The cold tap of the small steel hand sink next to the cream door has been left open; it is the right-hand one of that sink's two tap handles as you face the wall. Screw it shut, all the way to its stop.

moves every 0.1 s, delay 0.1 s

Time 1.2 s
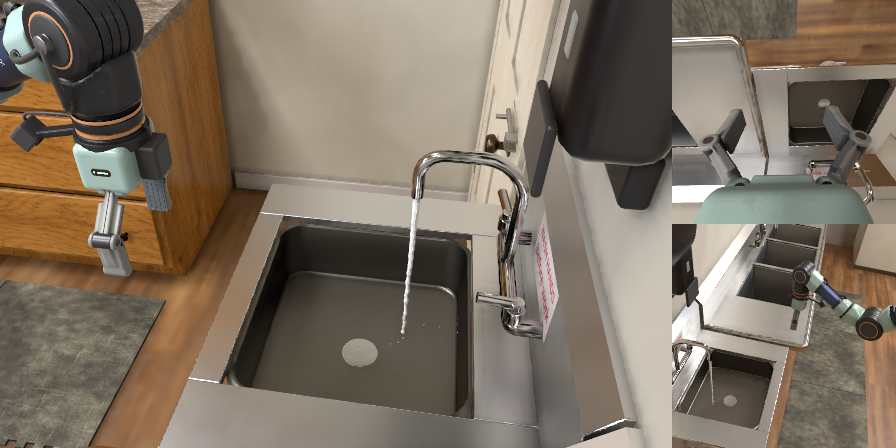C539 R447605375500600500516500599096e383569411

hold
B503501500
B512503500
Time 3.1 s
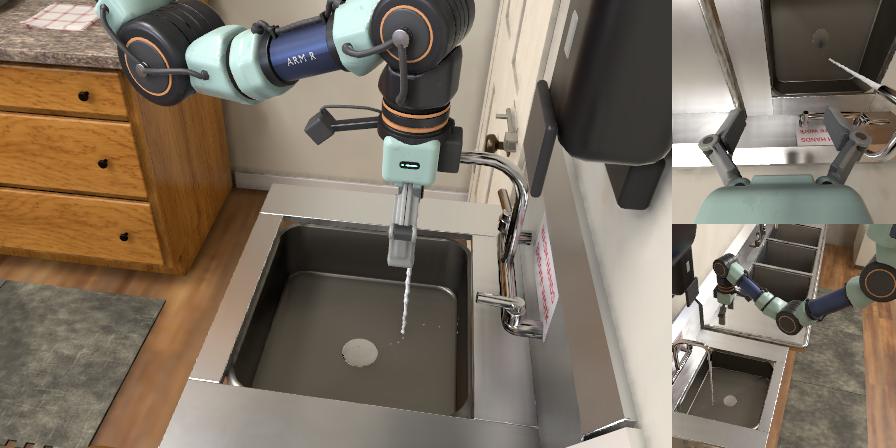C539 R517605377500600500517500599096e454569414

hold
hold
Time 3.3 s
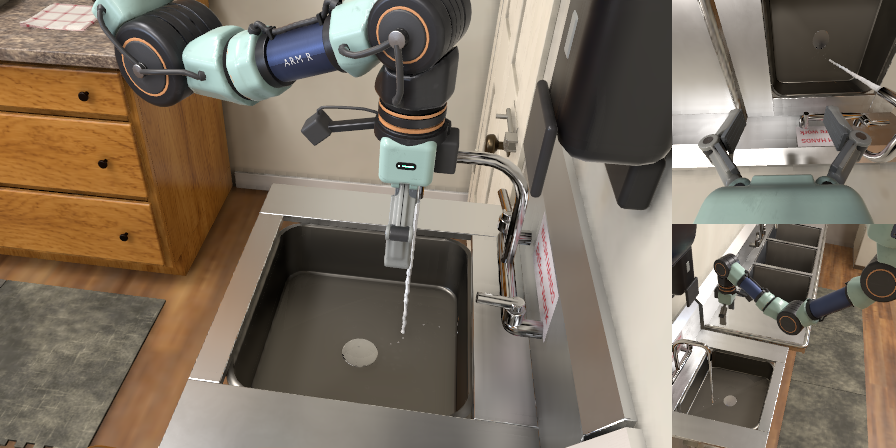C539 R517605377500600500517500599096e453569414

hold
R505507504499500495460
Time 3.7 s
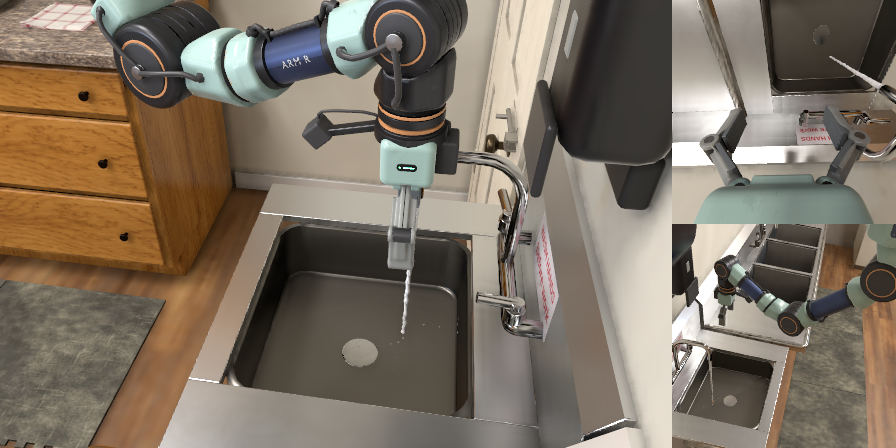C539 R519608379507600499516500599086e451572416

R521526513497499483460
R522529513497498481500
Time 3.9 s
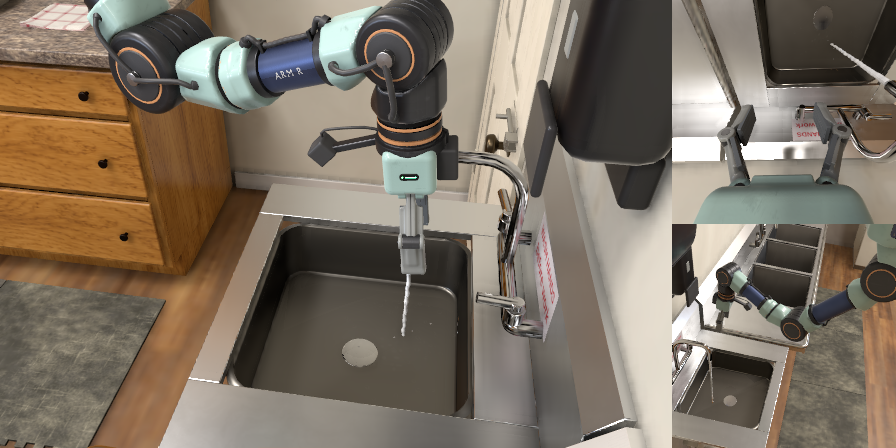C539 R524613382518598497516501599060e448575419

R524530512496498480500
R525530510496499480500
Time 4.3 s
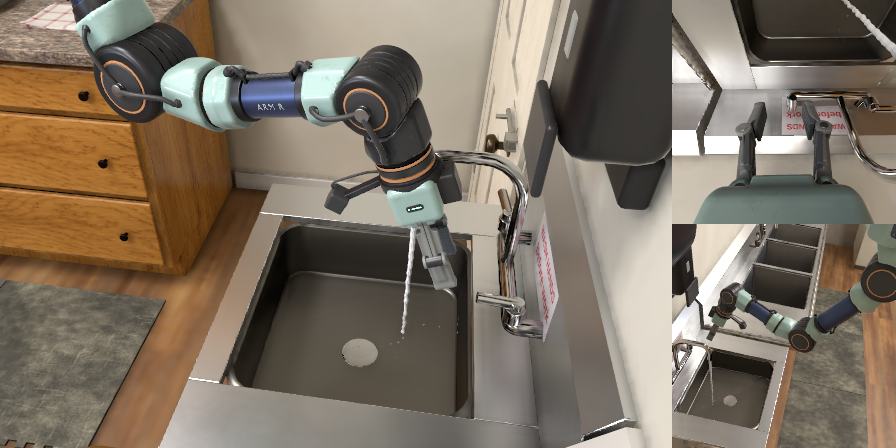C539 R533624385540591493514502599047e442580423

R526528505496498480500
R523524503496499482500
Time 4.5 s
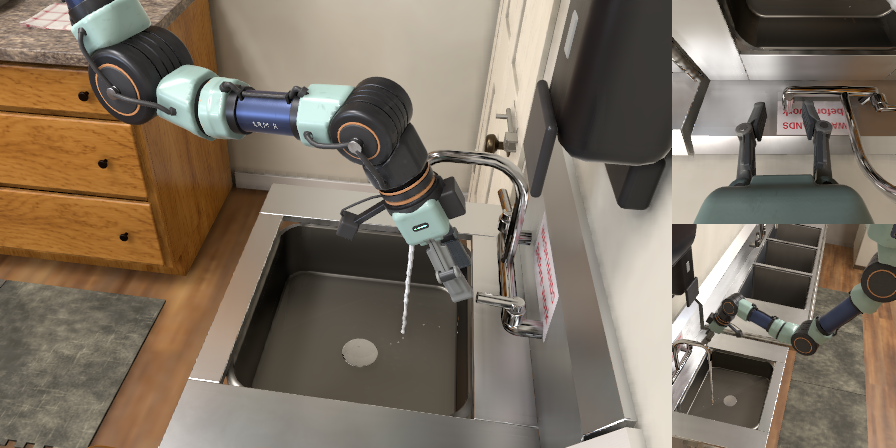C539 R538630387552585491512503599047e440581425

R519521501497499485500
R514515500497500488500
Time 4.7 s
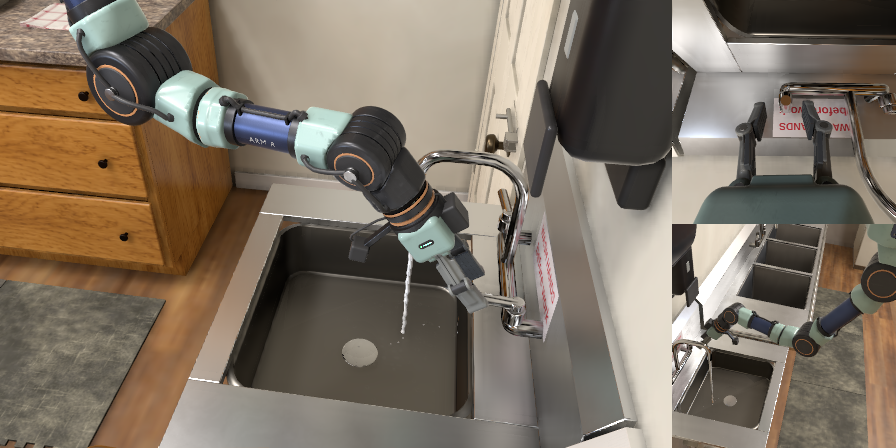C539 R544637387563577490512504599047e439582426

R511512498498500491500
R508509499499500495500
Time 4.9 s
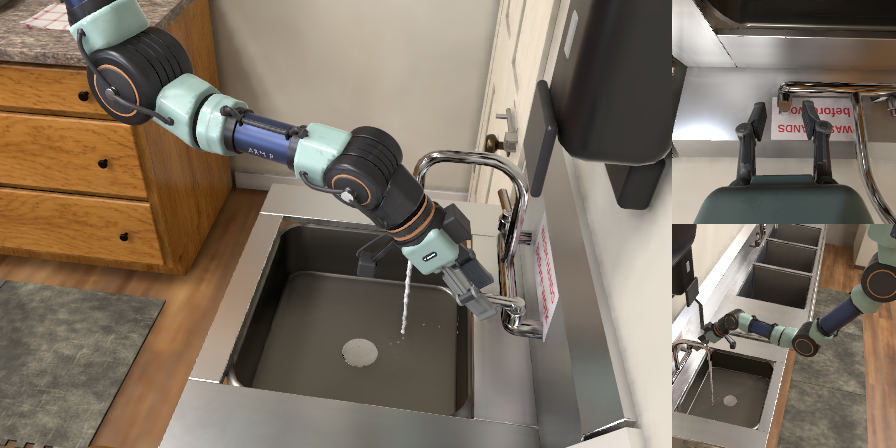C539 R546639387567573488512504599047e439582426

R507506498
hold
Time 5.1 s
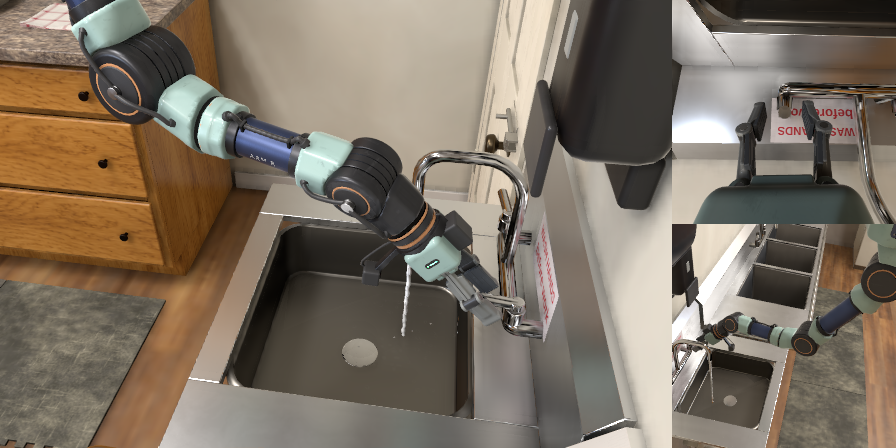C539 R548641387569571488512504599047e440581425

R501501500
hold
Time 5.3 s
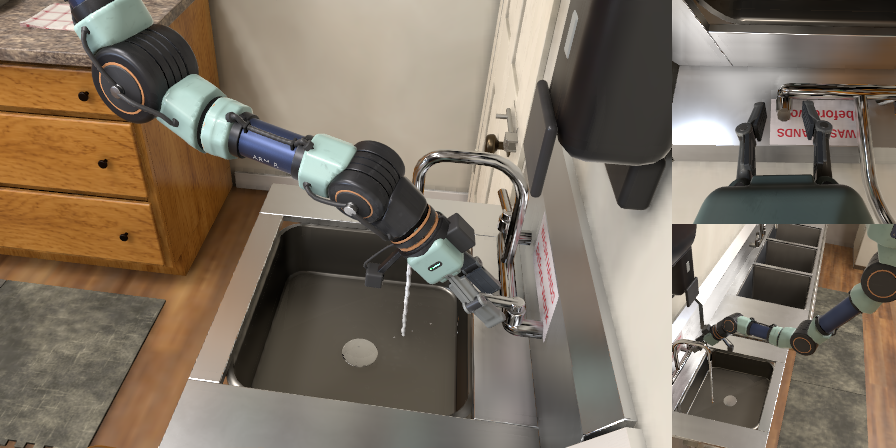C539 R548641387569571488512504599047e441581425

hold
R500500500500500500463
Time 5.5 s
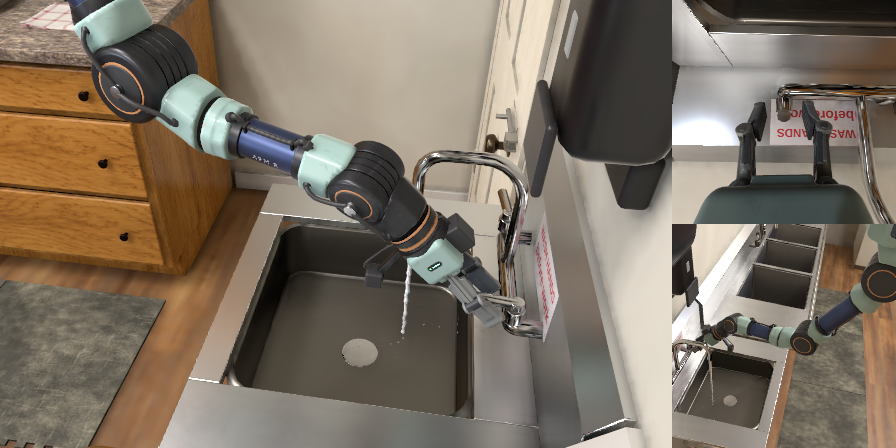C539 R548641387569571488512504599047e440581425

hold
R500500500499499500500
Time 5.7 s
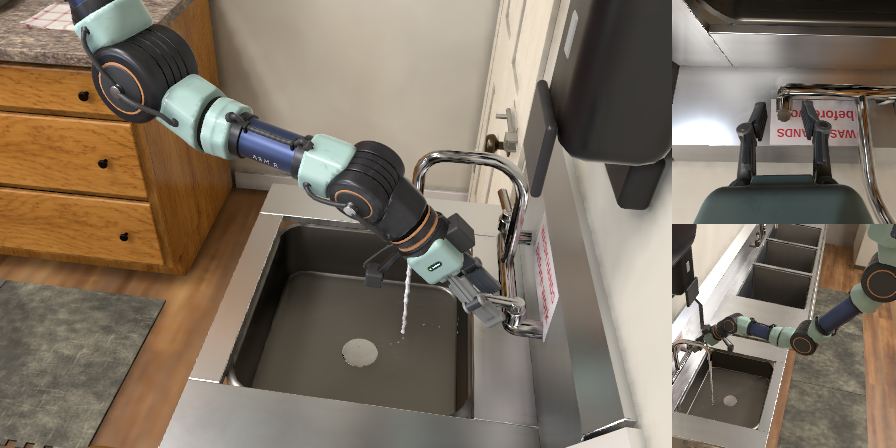C539 R548641387569571488512504599041e440581425

R500500498495495500500
R500500496490490501500
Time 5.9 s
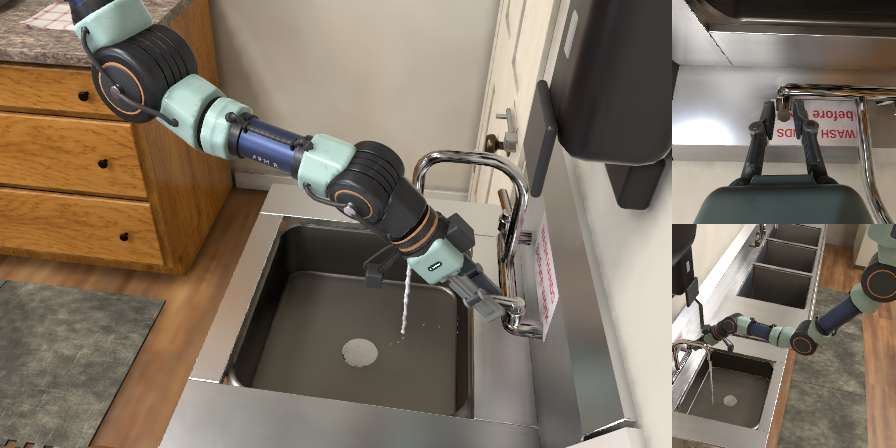C539 R548641387570571488511506599017e440581425

R500500496487487502500
R500499495486486503500
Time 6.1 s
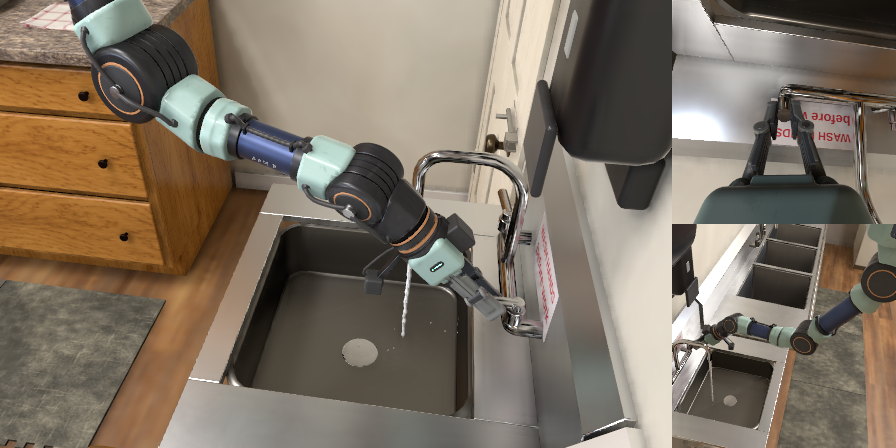C539 R548641386570571488500516599015e441581425

R500500495486486502500
R501500495486486502500
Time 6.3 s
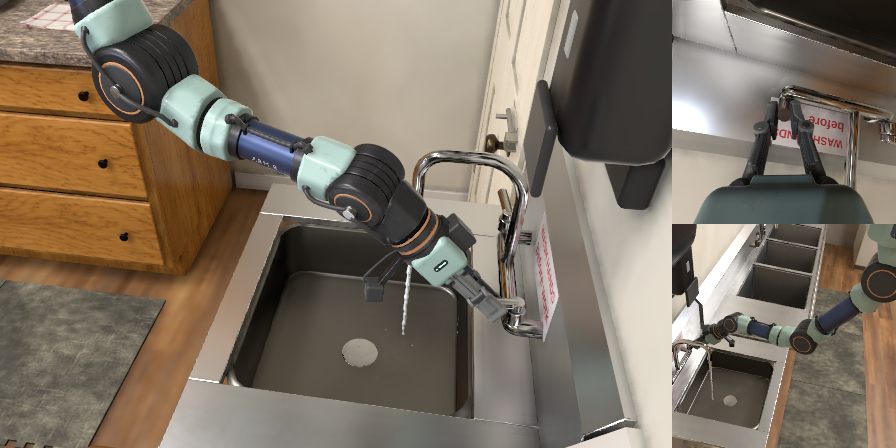C539 R548641385569571488492524597015e441581424

R501500495487487502500
R501500495486487502500
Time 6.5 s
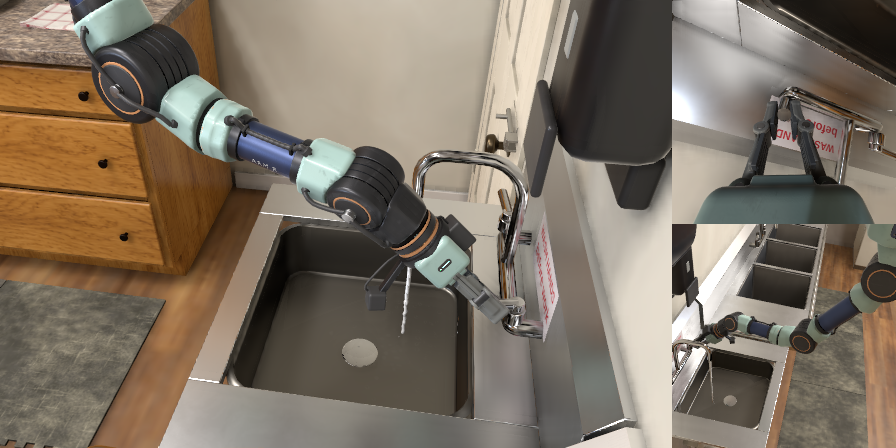C539 R548641384570571489483532593015e441580424

R502500494486486502500
R502500494486486503500
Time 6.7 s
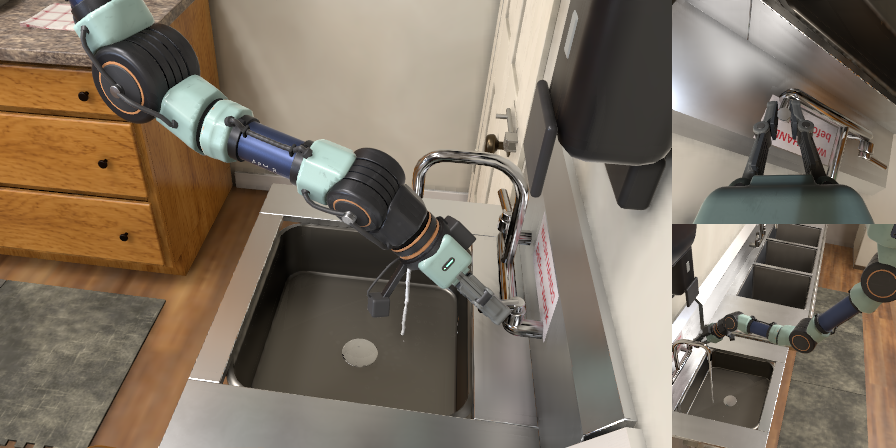C539 R548641383570570488473541587015e441580423

R503500494486487503500
R503500494486487503500
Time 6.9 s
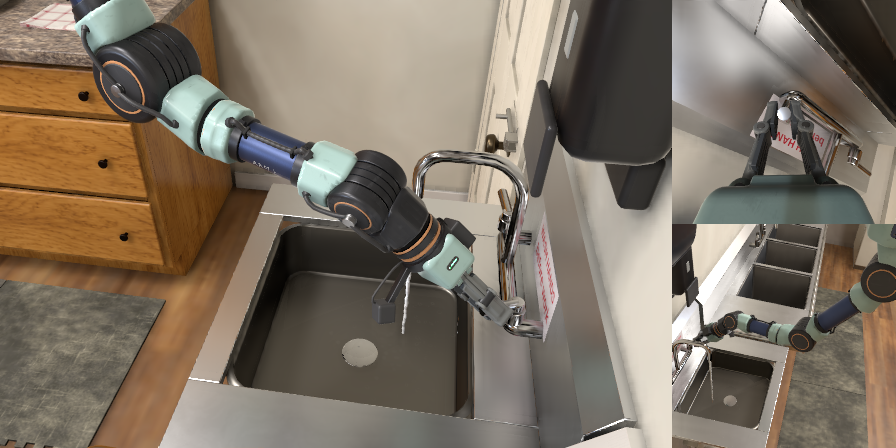C539 R549641382570571489464549580015e442579423

R504500494487487502500
R505500493487488502500
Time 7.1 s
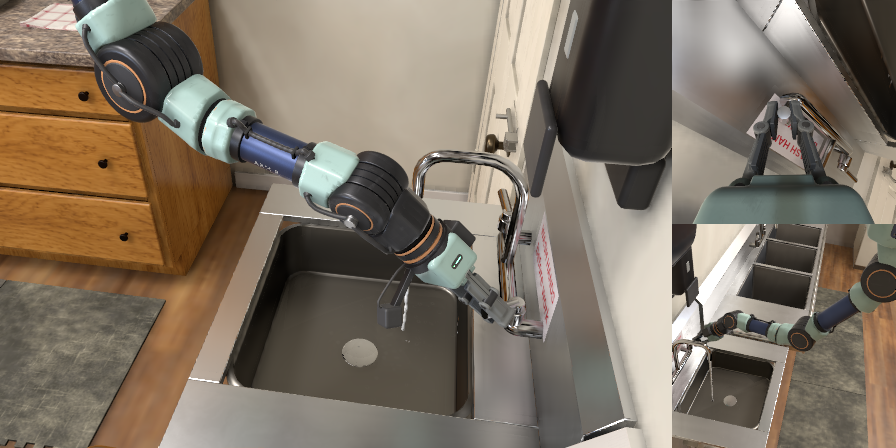C539 R549641381570571489456555571015e443579422

R505500494487489502500
R506501494488489503500
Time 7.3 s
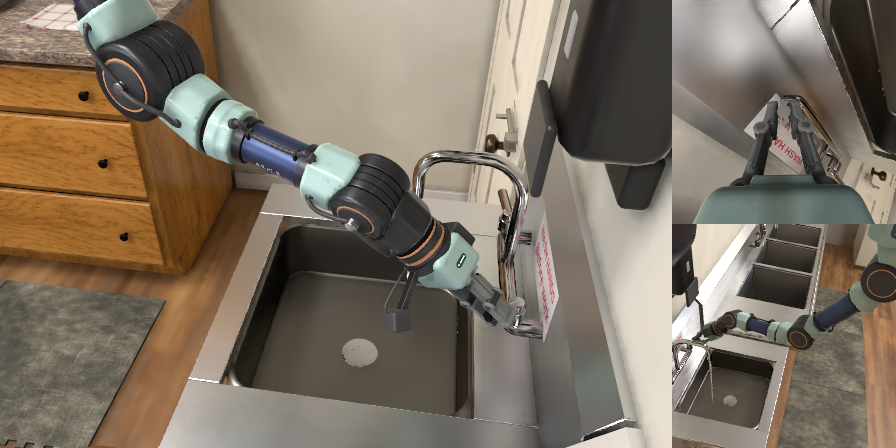C539 R550641380570570489448562559015e444578421

R507501494489490503500
R507501494489490502500
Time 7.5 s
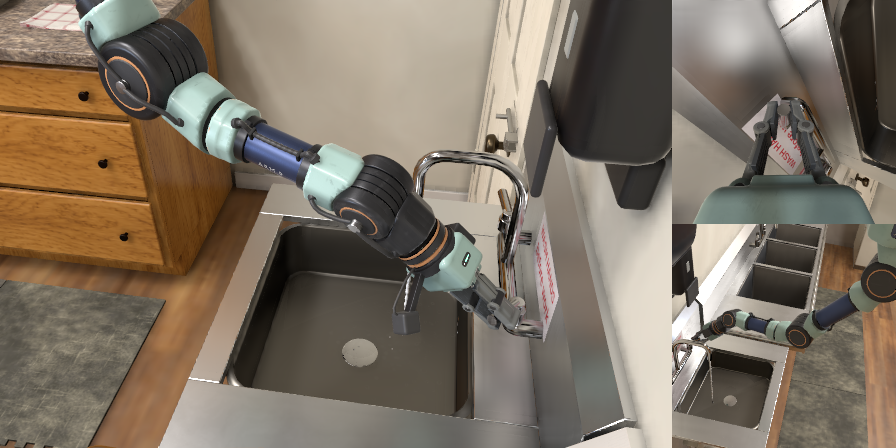C539 R550641380570571489443564552015e445577420

R507501494489490501500
R508501495490491501500
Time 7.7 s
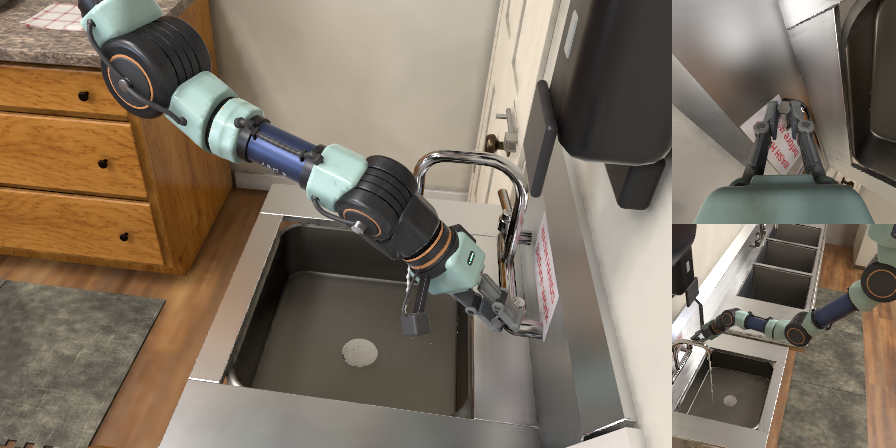C539 R551641379570571489439567542014e446576420

R508501495490492501500
R509501495490492502500
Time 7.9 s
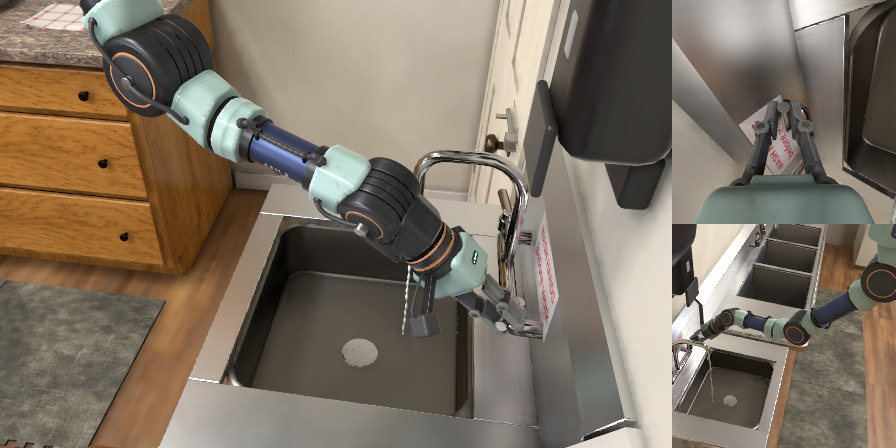C539 R552641378570571489435569531014e448575418

R508501496490492501500
R508501497492493501500
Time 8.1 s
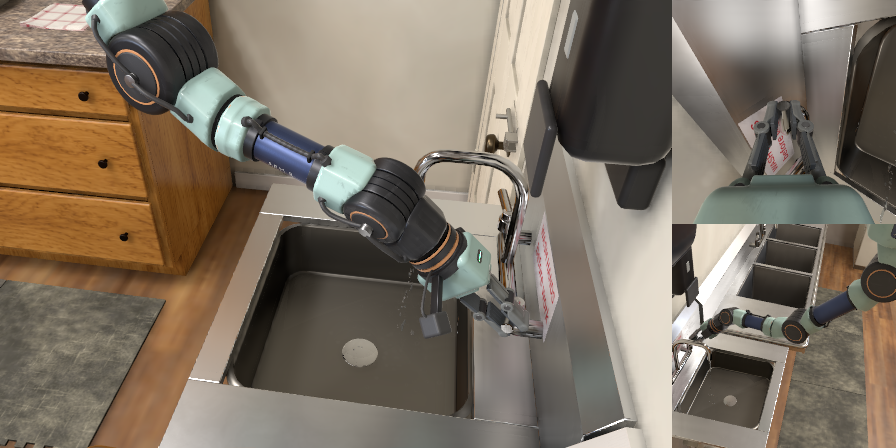C539 R553641378569571489432569524014e449574418

R507501497493495500500
R507501498494496500500
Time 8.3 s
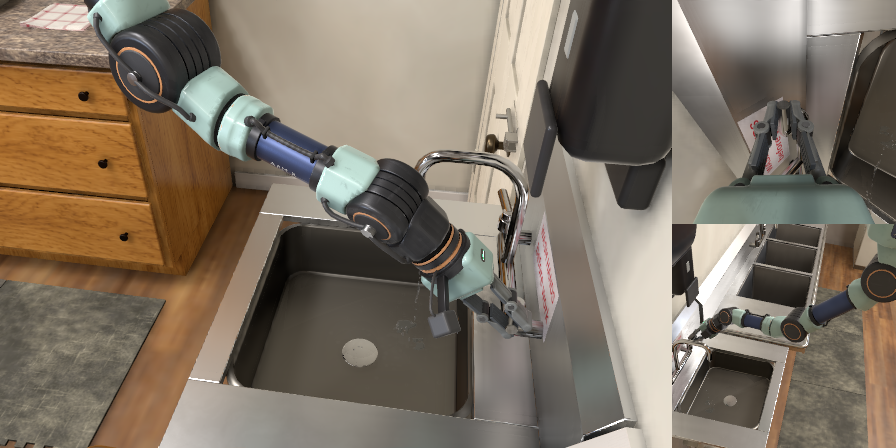C539 R554641377569571489431570516014e450573418

R506501498495497500500
R507501498496496501500
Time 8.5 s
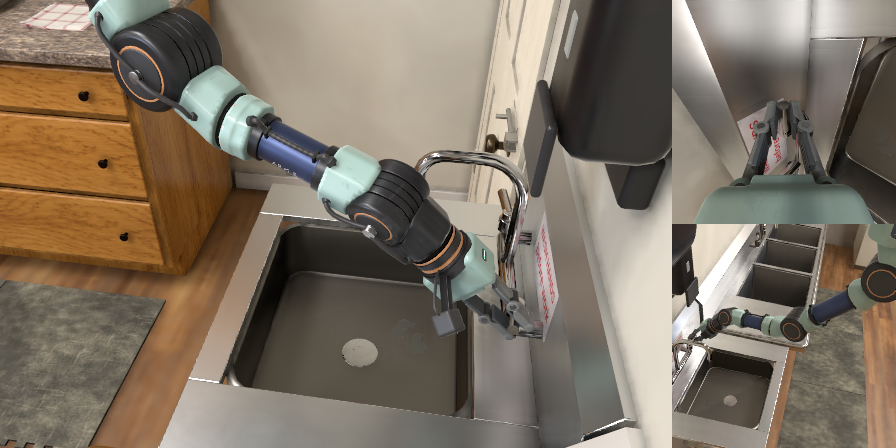C539 R554641377570571488430571512015e450573417

hold
hold
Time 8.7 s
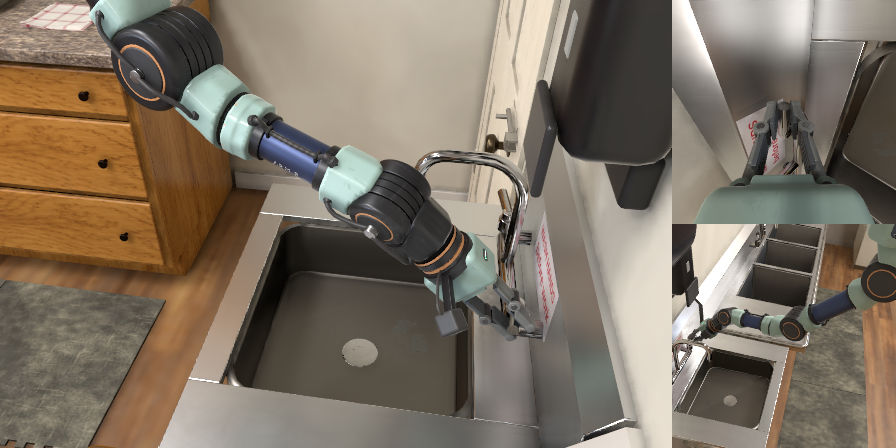C539 R554641377569571489429570510015e451572417

hold
R504500499499499500527
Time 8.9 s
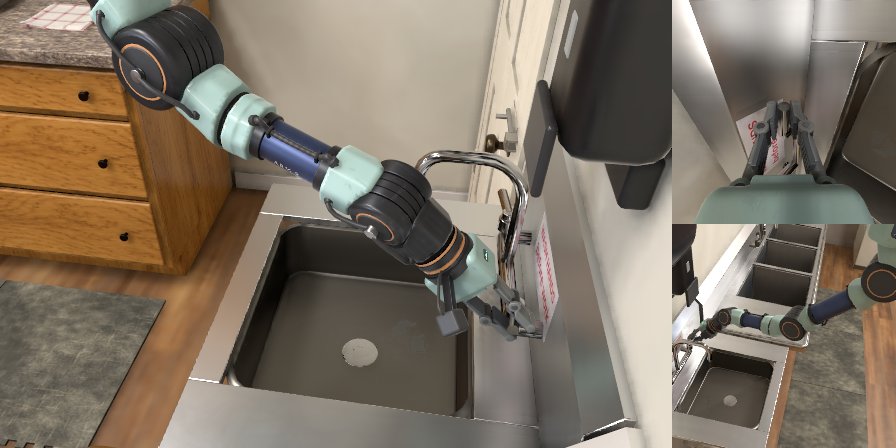C539 R554641377569571488430570510015e451572417

R503500499500500500500
R500499500
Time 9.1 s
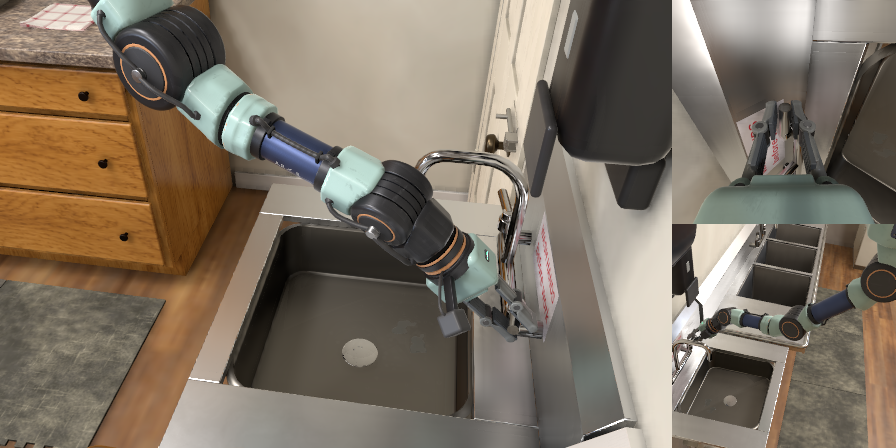C539 R555641377570571488430570510027e452572417

R495499502
R491494502
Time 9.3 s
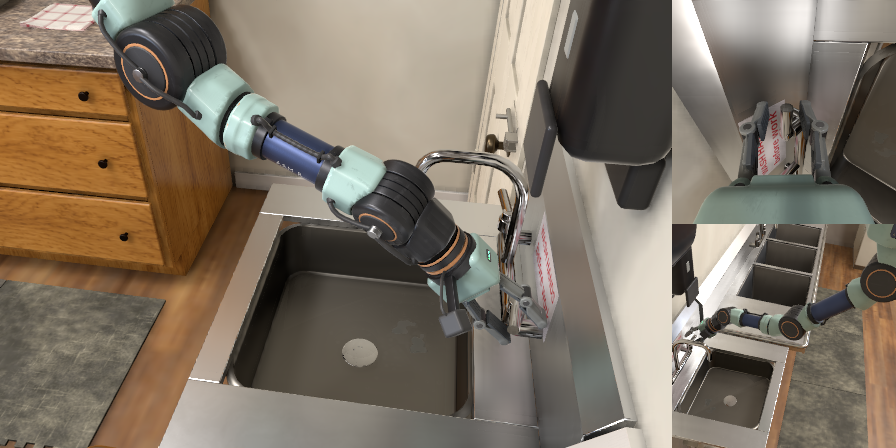C539 R555641377569571488430570510042e451572417

R485487503
R476477504
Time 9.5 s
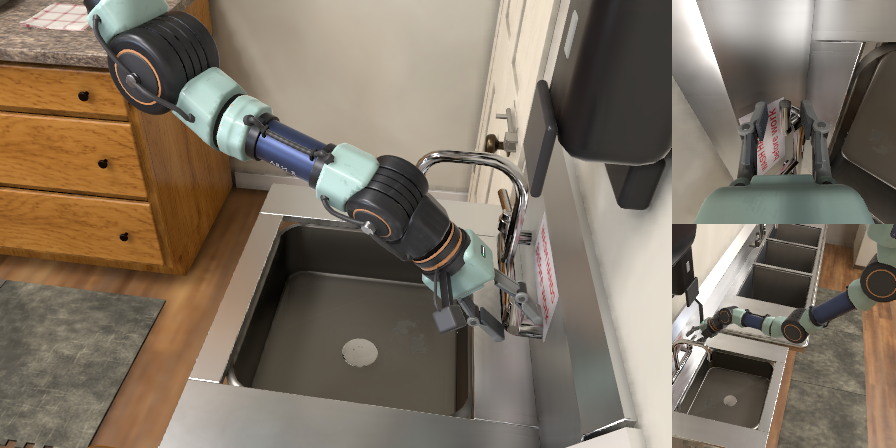C539 R553639377569571488429570510042e449574418

R469468505
R465464506
